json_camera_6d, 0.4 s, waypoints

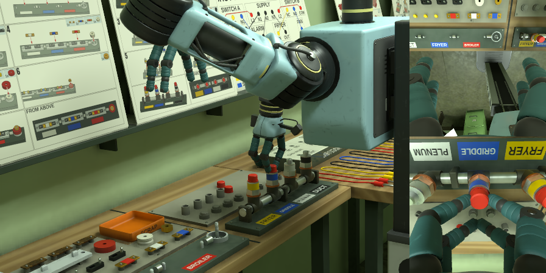R 157 72 1755, -6 95 31, -60 21 -77, 15, tips 19 -13 130, 19 18 130, -19 5 127, -19 -6 127. L -56 -116 1414, 6 97 23, 60 -22 77, 112, tips 19 66 131, 19 -66 131, -19 -66 131, -19 66 131. Base. Camera 597, -5 -97 -23
{"right": {"position": [0.157, 0.072, 1.755], "rotation": [0.801, 0.230, -0.553, -0.596, 0.212, -0.774], "gripper": 0.015, "thumb": [0.019, -0.013, 0.130], "index": [0.019, 0.018, 0.130], "middle": [-0.019, 0.005, 0.127], "ring": [-0.019, -0.006, 0.127]}, "left": {"position": [-0.056, -0.116, 1.414], "rotation": [-0.796, -0.095, 0.598, 0.603, -0.215, 0.768], "gripper": 0.112, "thumb": [0.019, 0.066, 0.131], "index": [0.019, -0.066, 0.131], "middle": [-0.019, -0.066, 0.131], "ring": [-0.019, 0.066, 0.131]}, "base": [0.000, 0.000, 0.000]}

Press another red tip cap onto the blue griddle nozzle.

{"right": {"position": [0.158, 0.083, 1.758], "rotation": [0.801, 0.230, -0.553, -0.596, 0.215, -0.773], "gripper": 0.001, "thumb": [0.019, 0.009, 0.119], "index": [0.019, -0.018, 0.109], "middle": [-0.019, -0.019, 0.111], "ring": [-0.019, 0.017, 0.112]}, "left": {"position": [-0.056, -0.115, 1.414], "rotation": [-0.796, -0.096, 0.598, 0.603, -0.215, 0.768], "gripper": 0.112, "thumb": [0.019, 0.066, 0.131], "index": [0.019, -0.066, 0.131], "middle": [-0.019, -0.066, 0.131], "ring": [-0.019, 0.066, 0.131]}, "base": [0.000, 0.000, 0.000]}
